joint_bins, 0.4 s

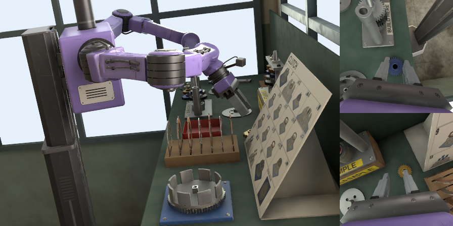R joints 93 62 80 127 22 103 64, 496 -253 900, 47 -25 -85, -47 -88 0, 38. L joints 117 67 47 109 105 82 -119, 412 243 871, -26 -46 -85, -87 50 0, 38. Torso joints 703. Base. Camera 84 -1526 1341, 13 94 -30, 98 -17 -13

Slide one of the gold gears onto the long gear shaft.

122 134 123 123 125 117 132 103 128 128 128 128 128 128 128 103 128 128 128 128
